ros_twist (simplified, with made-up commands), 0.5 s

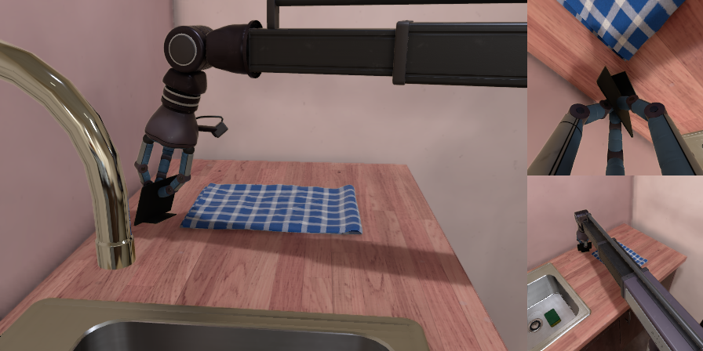R 482 -780 87, 16 -27 -95, 62 78 -12, 0, tips 0 -5 146, 9 6 146, -6 4 146. Camera 896 -37 369, -63 -71 -30, -75 66 -1

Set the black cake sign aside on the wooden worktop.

twist: {linear: {x: 0.032, y: -0.072, z: 0.010}, angular: {x: -0.13, y: -0.02, z: 0.40}}
gripper: {position: 0.000}
thumb: {thumb_x: 0.000, thumb_y: 0.000, thumb_z: 0.000}
index: {index_x: 0.000, index_y: 0.000, index_z: 0.000}
middle: {middle_x: 0.000, middle_y: 0.000, middle_z: 0.000}
